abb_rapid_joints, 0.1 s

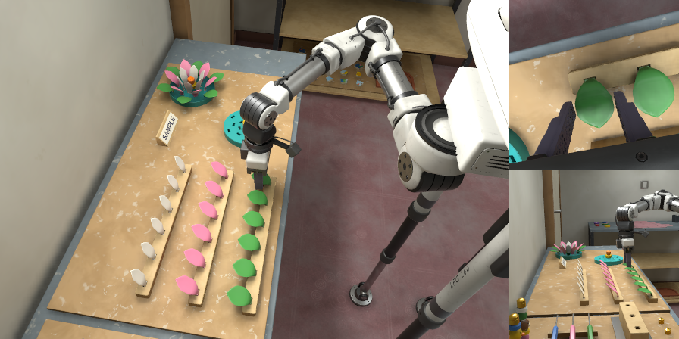R joints 74 101 -91 129 101 -85 54, 591 -61 851, -7 0 -100, -1 100 0, 47. Torso joints 567. Base. Camera 534 580 1652, 7 -63 -77, -99 -16 4
MoveAbsJ [74.3,100.8,-90.6,129.4,101.0,-85.1,53.8], vmax, fine, tool0;
g_MoveTo 47.2;
Set_torso [567.0];
Set_base [0.0,0.0,0.0];

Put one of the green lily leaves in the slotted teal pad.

g_MoveTo 38.3;
